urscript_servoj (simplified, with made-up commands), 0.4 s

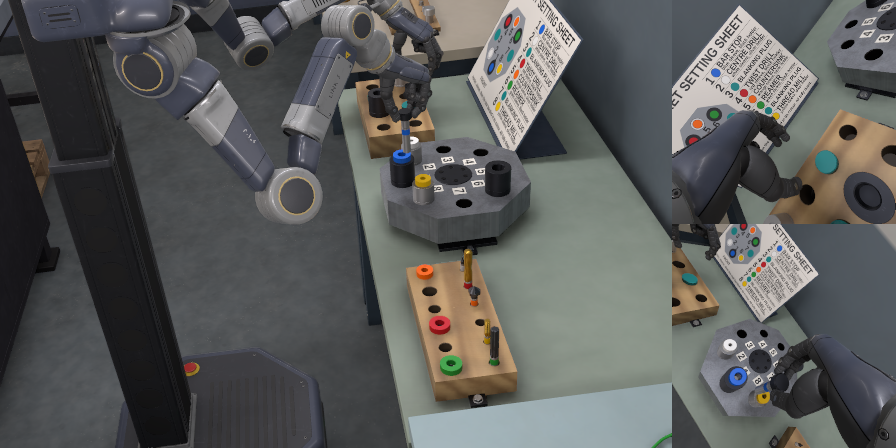R joints 17 41 -48 107 24 -95 19, 482 -38 1042, 0 0 -100, 90 43 0, 19, tips 16 28 124, 24 62 125, 6 63 125, -10 43 56, -22 42 51. L joints 50 41 -34 70 47 -76 -41, 564 373 928, 0 0 -100, -91 42 0, 53, tips 15 -13 125, 23 -81 126, 6 -81 126, -10 -40 66, -21 -39 60. Torso joints 662. Base. Camera 302 -1462 1820, 2 81 -58, 99 -8 -9
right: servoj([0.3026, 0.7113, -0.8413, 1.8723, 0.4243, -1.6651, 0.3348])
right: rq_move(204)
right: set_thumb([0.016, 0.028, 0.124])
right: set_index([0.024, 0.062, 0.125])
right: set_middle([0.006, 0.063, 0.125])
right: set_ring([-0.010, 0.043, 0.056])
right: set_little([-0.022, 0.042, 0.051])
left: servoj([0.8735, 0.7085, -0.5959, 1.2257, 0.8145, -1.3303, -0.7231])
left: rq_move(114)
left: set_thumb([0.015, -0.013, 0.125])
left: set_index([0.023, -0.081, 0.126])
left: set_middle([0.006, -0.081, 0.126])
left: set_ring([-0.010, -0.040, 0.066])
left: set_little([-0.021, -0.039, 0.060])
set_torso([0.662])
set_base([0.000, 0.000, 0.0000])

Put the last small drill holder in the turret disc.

right: servoj([0.1818, 0.6999, -0.8803, 1.8211, 0.3394, -1.6224, 0.4383])
right: rq_move(243)
right: set_thumb([0.017, 0.043, 0.120])
right: set_index([0.023, 0.054, 0.123])
right: set_middle([0.006, 0.056, 0.122])
right: set_ring([-0.010, 0.043, 0.055])
right: set_little([-0.021, 0.042, 0.051])
left: servoj([0.9670, 0.7980, -0.5233, 0.9801, 0.9044, -1.3281, -0.9974])
left: rq_move(115)
left: set_thumb([0.015, -0.012, 0.125])
set_base([0.000, 0.000, 0.0002])
